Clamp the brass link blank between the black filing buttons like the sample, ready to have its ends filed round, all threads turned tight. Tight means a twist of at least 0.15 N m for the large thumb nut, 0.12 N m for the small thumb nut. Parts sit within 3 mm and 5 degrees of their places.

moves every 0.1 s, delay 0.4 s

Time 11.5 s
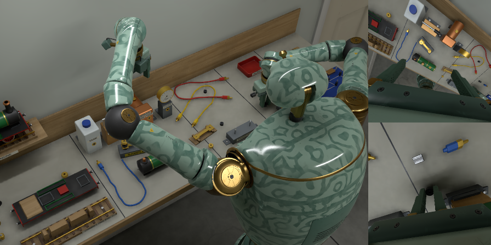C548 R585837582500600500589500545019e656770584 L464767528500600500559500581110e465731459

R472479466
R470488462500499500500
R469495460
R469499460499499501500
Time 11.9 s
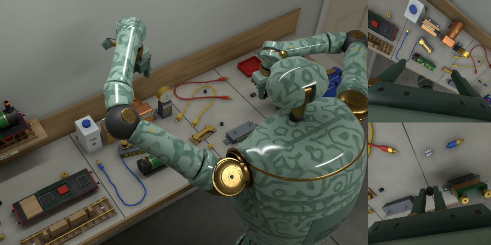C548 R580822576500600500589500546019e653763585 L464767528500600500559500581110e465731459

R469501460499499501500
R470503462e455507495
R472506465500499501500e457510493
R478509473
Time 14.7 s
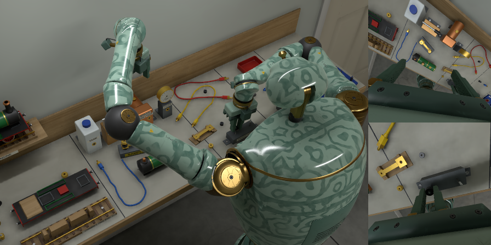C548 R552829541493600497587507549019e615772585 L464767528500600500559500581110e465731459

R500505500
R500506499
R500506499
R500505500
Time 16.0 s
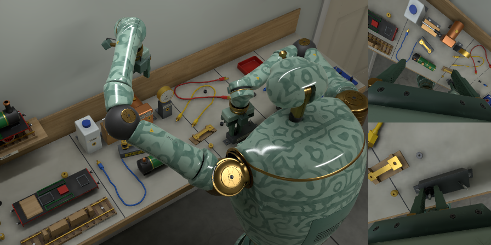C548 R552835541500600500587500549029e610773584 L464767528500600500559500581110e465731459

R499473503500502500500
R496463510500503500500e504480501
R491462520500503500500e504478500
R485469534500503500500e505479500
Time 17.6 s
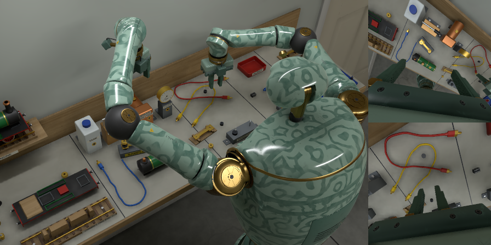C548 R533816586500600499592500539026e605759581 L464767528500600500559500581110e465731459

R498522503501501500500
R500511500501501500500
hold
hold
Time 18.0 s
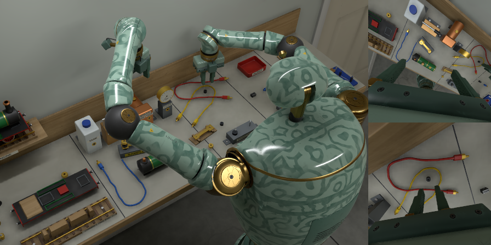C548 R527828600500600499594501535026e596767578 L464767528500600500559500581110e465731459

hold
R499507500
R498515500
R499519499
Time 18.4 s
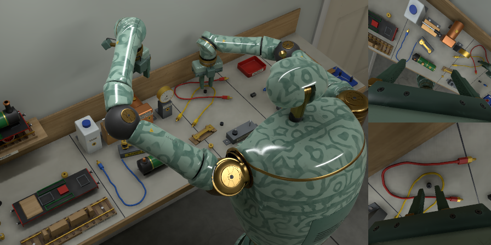C548 R527834601500600500594500534026e595770577 L464767528500600500559500581110e465731459

R500516499
hold
R501502499
R500500500
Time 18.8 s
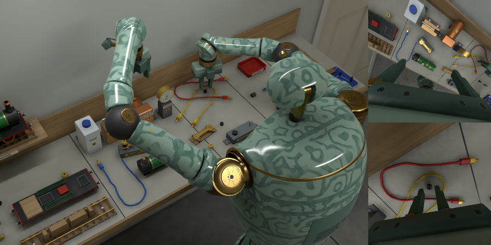C548 R526837601500600500594500534026e594772576 L464767528500600500559500581110e465731459

R500500500
hold
R500499500500500500474
R501499500
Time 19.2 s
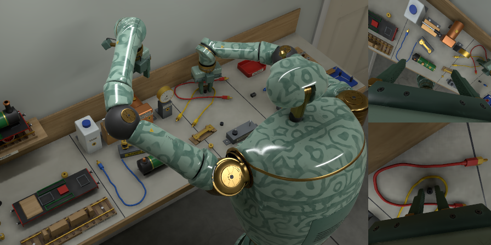C548 R526841601500600500594500534026e593774576 L464767528500600500559500581110e465731459

hold
hold
R500498499
R500489499
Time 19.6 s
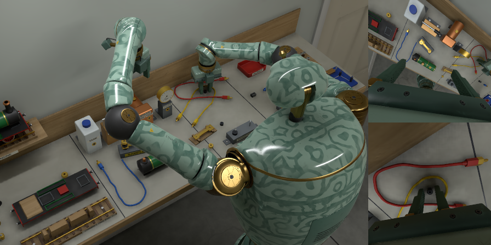C548 R526841601500600500594500534024e593775576 L464767528500600500559500581110e465731459

R501477499
R503464497500502500500e508483505
R507456492500503500500
R514457484500503500500
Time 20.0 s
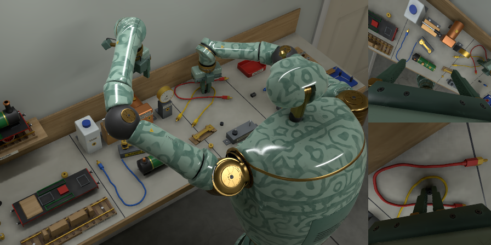C548 R526841601500600500594500534012e593774576 L464767528500600500559500581110e465731459

R522462475500503500500
R529472467500503500500
R533481462499503499500
R534490460499503499500
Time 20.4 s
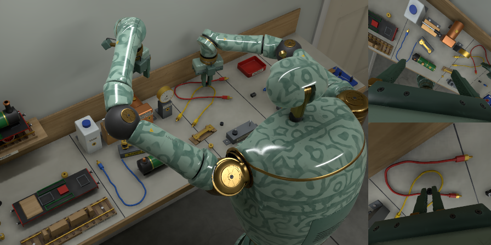C548 R527828600500600500595500532012e597768578 L464767528500600500559500581110e465731459

R535495459499503499500
R535498458499503500500
R536500458499503500500
R536503458499503499500e523508505
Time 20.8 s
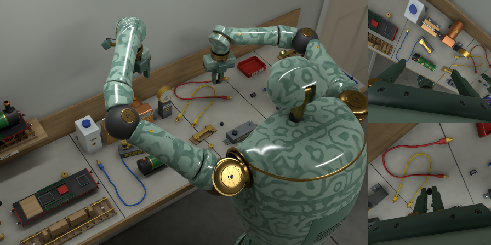C548 R538816587499600501596500528012e611760583 L464767528500600500559500581110e465731459

R535505459499503499500e517509503
R532509462499504499500e515512503
R527512467
R519516478499503499500
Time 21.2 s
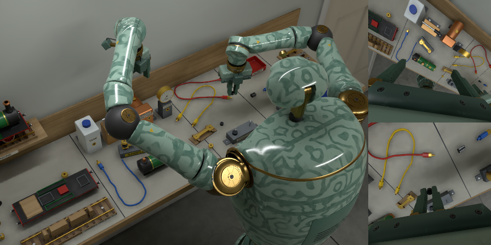C548 R551815570499600501597501524012e623759586 L464767528500600500559500581110e465731459

R510516488
R504510495500502500500
hold
R500500499
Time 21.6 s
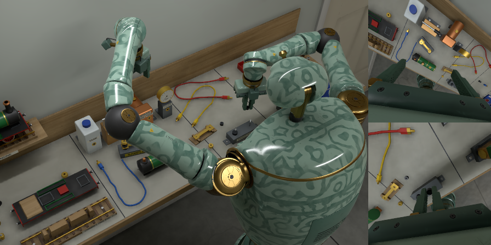C548 R564818555499600501598500519012e629764587 L464767528500600500559500581110e465731459

hold
hold
R501501499499500502500
R501503497499500504500
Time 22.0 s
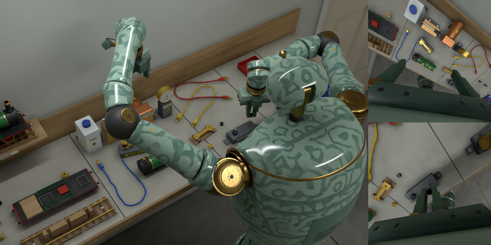C548 R566822552500600500599500516012e630767587 L464767528500600500559500581110e465731459

R502505497499500505500
R501505498499500504500
R500505499
R500506499500500501500
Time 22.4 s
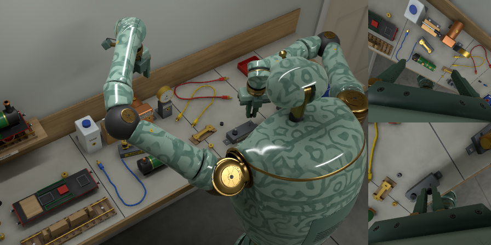C548 R566823551498600500599502516012e630767587 L464767528500600500559500581110e465731459

R501506499
R502505500
R502505500
R502506500
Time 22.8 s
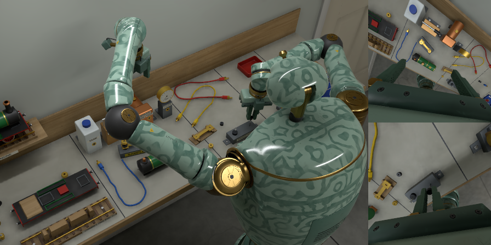C548 R567825551493600499598507516012e633770587 L464767528500600500559500581110e465731459

R502506500
R502506500
R502506500500500499500
R501506500501500496500
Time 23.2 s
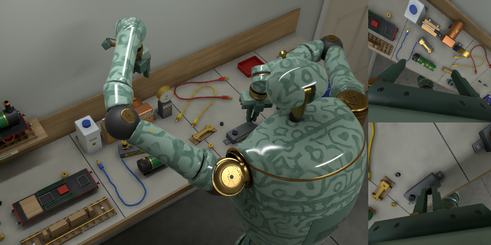C548 R567828551493600499598507517012e634771587 L464767528500600500559500581110e465731459

R501506500501500494500
R500506500501500495500
R500506500501500497500
R500505500
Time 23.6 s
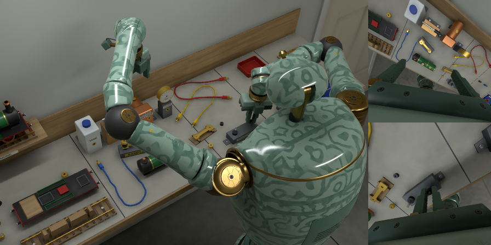C548 R567830551493600499598507517012e634773587 L464767528500600500559500581110e465731459

R500505500
R500505499
R500505499
R501503500
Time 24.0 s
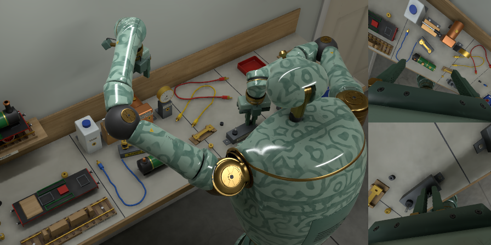C548 R567833551500600500599500517012e629772587 L464767528500600500559500581110e465731459

R501501500
hold
hold
R500501500500500500540
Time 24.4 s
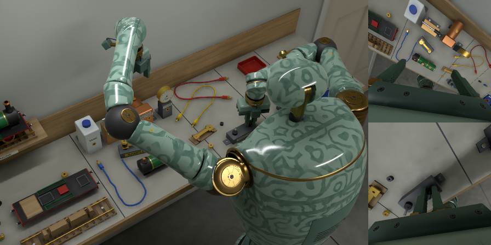C548 R567835551500600500599500517012e629774587 L464767528500600500559500581110e465731459

R500501500500500500540
R500500499500500500540
R500499499500500500540
R501499500500500500540
R501500500500500500519
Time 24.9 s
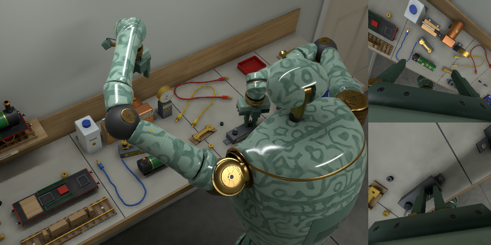C548 R567835551500600500599500517033e629774587 L464767528500600500559500581110e465731459

hold
hold
R500495499500498500500
R500485500500495500500
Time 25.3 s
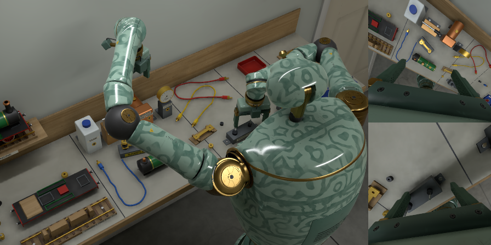C548 R567835551500600500599500517106e629774587 L464767528500600500559500581110e465731459

R496475499500492500500
R488467498500490500500
R475468495500488500500
R462478493500487500500
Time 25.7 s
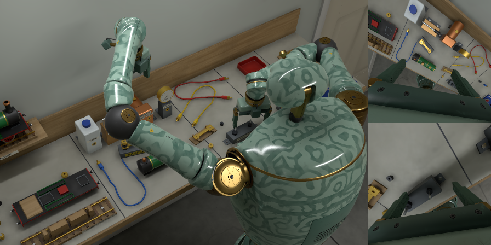C548 R567834551500600500598500518106e629774587 L464767528500600500559500581110e465731459

R453489492500488500500
R450496492500488500500e453497486
R449500491500488500500e453501483
R450505491500487501500
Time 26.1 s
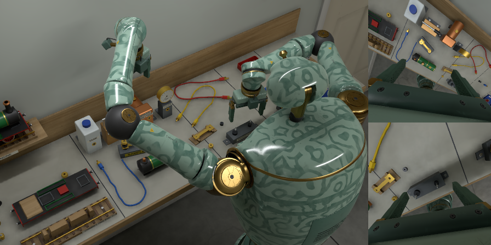C548 R560821550500600500594500533106e624765587 L464767528500600500559500581110e465731459

R454512491500487501500
R461521493500487501500
R473525495500488501500
R486523498500490501500
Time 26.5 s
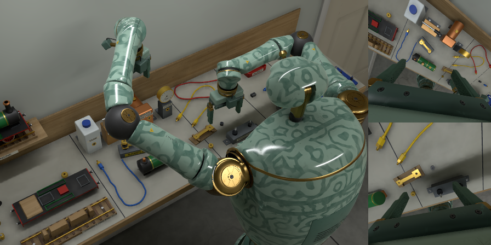C548 R539820547501600500587499549106e605763582 L464767528500600500559500581110e465731459

R495517499500493501500
hold
R501502500
hold
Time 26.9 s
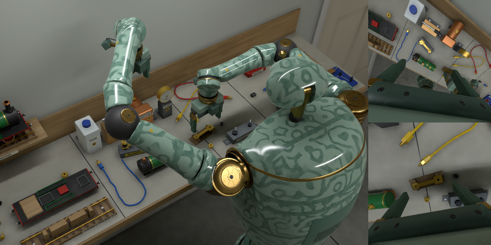C548 R524828544500600500577500564106e591766574 L464767528500600500559500581110e465731459

hold
hold
R499509499
R498517499
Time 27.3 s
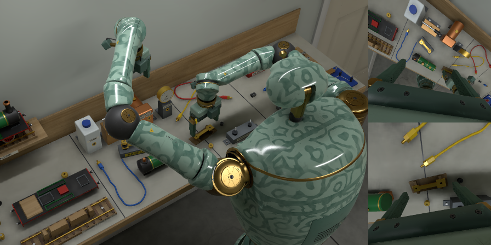C548 R524831544500600500574500567106e590768574 L464767528500600500559500581110e465731459

R499520499
R500516499
R501509499
hold
hold
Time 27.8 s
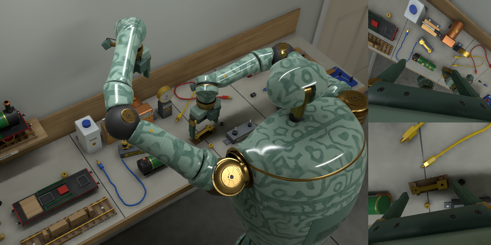C548 R523835544500600500574500567106e589770573 L464767528500600500559500581110e465731459

hold
R500500500500500500460
R500500500500500500460
R500500499500500500460
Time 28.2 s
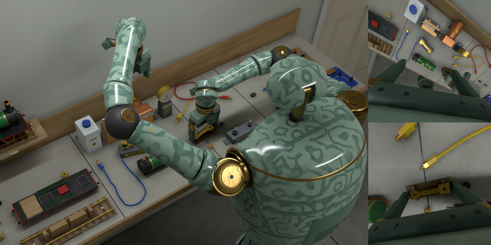C548 R523839544500600500574500567106e589773573 L464767528500600500559500581110e465731459

R500500499500500500490
R500496499500501500490
R501490500500503500490
R501482500500516500500
R502475500500537500500e503496502
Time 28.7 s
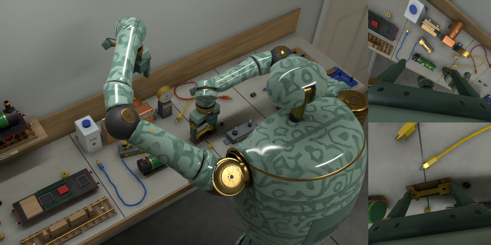C548 R523839544500600500574500567090e589773573 L464767528500600500559500581110e465731459

R506472500501553500500e505498504
R512472500500558500500e510498507
R519476500500558500500e514499509
R525480500500558499500e517503510
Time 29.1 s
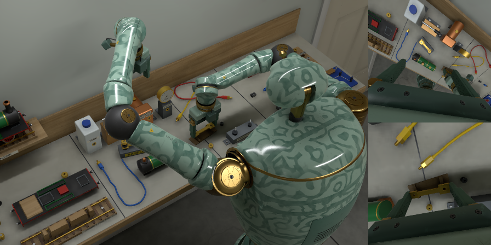C548 R523834544500600500584500555090e589771573 L464767528500600500559500581110e465731459

R529487500500559499500e521509512
R531492500500559500500e522513511
R532496500500558499500e522516510
R533498500500559499500e522518508
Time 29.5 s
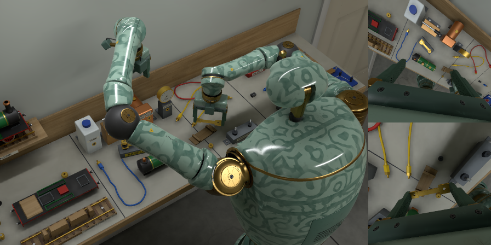C548 R529824544499600500597501476090e593770576 L464767528500600500559500581110e465731459

R532500499500558499500e522520507
R532501499500558499500e523515506
R531502500500558499500e523510506
R529503500500559499500e523507506
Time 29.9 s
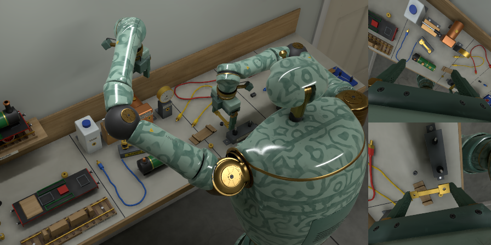C548 R542821544500600500546500411090e603775580 L464767528500600500559500581110e465731459

R523505500500555500500e518505504
R514506499500548499500e512504502
R507505499500534499500e506501501
R503503499500516500500e502499500
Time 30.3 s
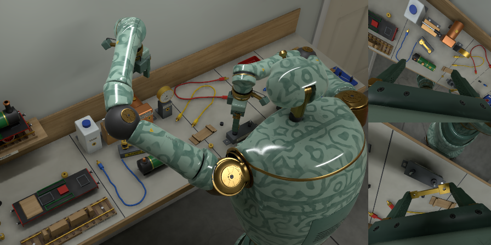C548 R555821544500600500465500406090e613782583 L464767528500600500559500581110e465731459

R501501500500504500500
hold
hold
R500500500502500501500
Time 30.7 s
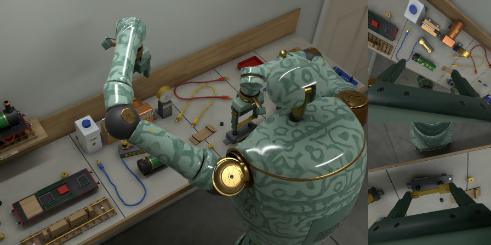C548 R560823543500600500418500442090e618784584 L464767528500600500559500581110e465731459

R498502502505500503500
R497504503507500505500
R498505503506500505500
R499505503505500504500
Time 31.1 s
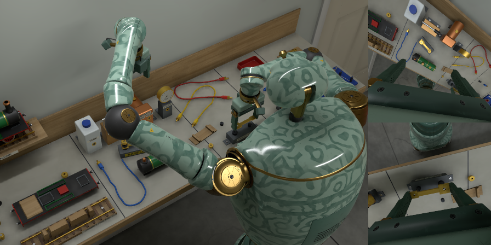C548 R560824544500600500418500443090e619783584 L464767528500600500559500581110e465731459

R499505502e501496501
R499505500e500494501
R501505499
R502505498
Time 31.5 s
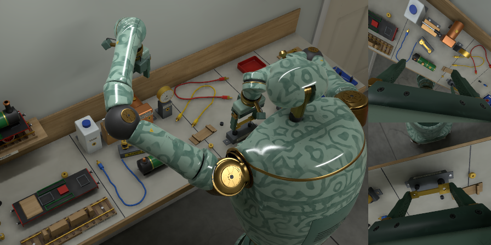C548 R559826545494600508418500443090e619783584 L464767528500600500559500581110e465731459

R502505498
R501505498
R501506498
R501506498
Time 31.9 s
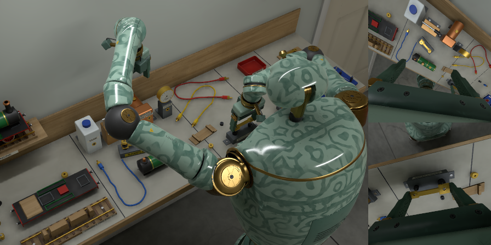C548 R559828545493599510418500443090e619782585 L464767528500600500559500581110e465731459

R501506499499500499500
R501505499496500497500
R501505499494500496500
R501505499493500495500
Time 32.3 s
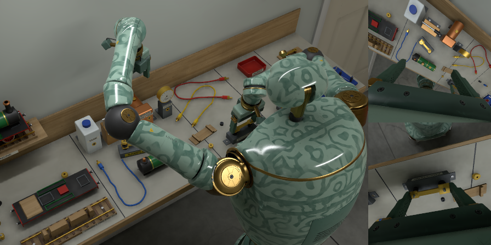C548 R559830545493599510418500443090e619783584 L464767528500600500559500581110e465731459

R500504499494500496500
hold
R500500500
hold
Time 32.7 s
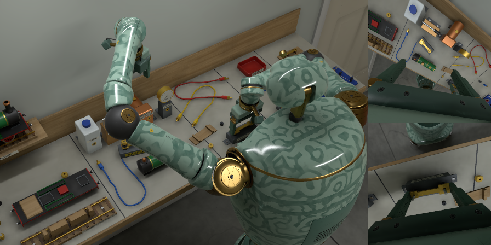C548 R559833545497600504418500443090e620785584 L464767528500600500559500581110e465731459

hold
R501500500500500500513
hold
hold
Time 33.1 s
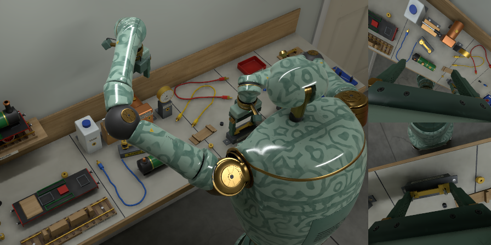C548 R559833545500600500418500443090e620786584 L464767528500600500559500581110e465731459

hold
R500498499500495500500
R500494500500480500500
R500488500500464500500
R500482500500451500500
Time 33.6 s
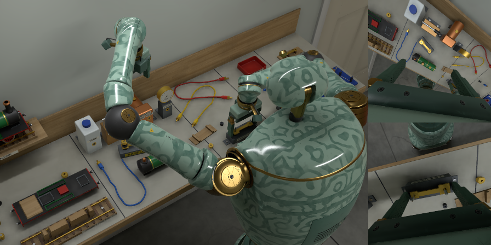C548 R559834545500600500418500443103e620786584 L464767528500600500559500581110e465731459

R498479501500445500500
R494478504500441500500
R490481507500441500500e494473500
R485486510499441500500
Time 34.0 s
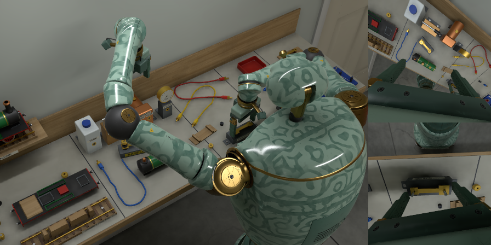C548 R559831545500600500436500423103e620782585 L464767528500600500559500581110e465731459

R482492512499441500500
R480496513500441500500
R480499513500441500500
R480501514500441500500
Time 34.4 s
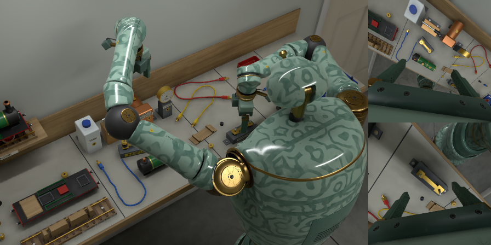C548 R557823547500600501512501401103e618769586 L464767528500600500559500581110e465731459

R481504513500441500500
R484507511500441501500e490496496
R488510508499443501500e492500497
R494510504499449500500e494501498
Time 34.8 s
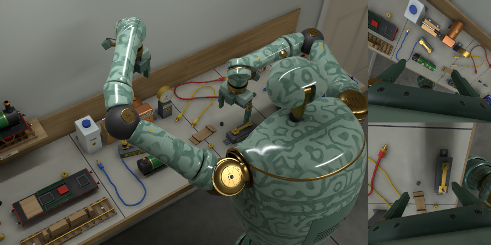C548 R549821552500600500582500443103e614761584 L464767528500600500559500581110e465731459

R498508501500460500500e497499499
R500504500501478500500
hold
hold
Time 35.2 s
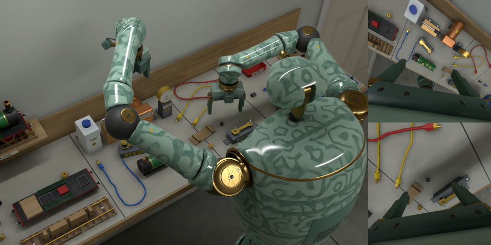C548 R542824557500600500597500523103e609758583 L464767528500600500559500581110e465731459

hold
R500503499499500501460
R499507499499500501460
R499513499500500500460
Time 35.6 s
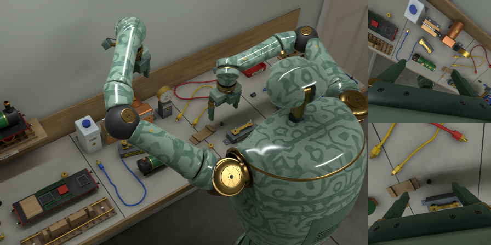C548 R542826558500600500582500557103e608758582 L464767528500600500559500581110e465731459

R500518499500500500463
R501523499500500500500
R500525499
R500523499
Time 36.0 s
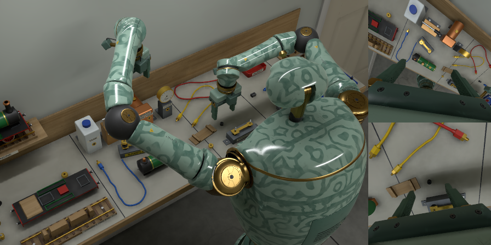C548 R541827558499600499582501557063e608759583 L464767528500600500559500581110e465731459

R500518499
R501509500
R501503500
hold
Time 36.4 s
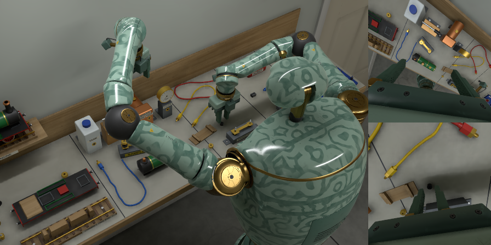C548 R541836558500600500582500557026e607764583 L464767528500600500559500581110e465731459

hold
R500499499500500500474
hold
hold
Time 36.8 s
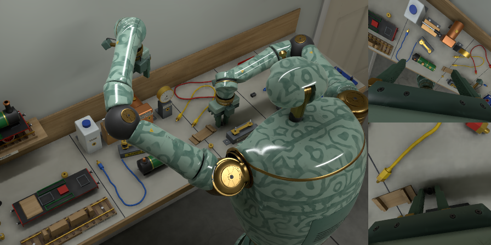C548 R541841558500600500582500557026e607767582 L464767528500600500559500581110e465731459

hold
R500498500
R500488500
R501476500
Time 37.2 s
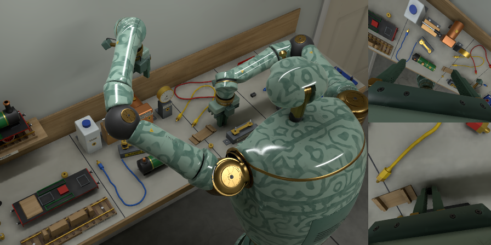C548 R541841557500600500582500557012e607767582 L464767528500600500559500581110e465731459

R505462499
R512455497
R527459494
R540470491
R547485490
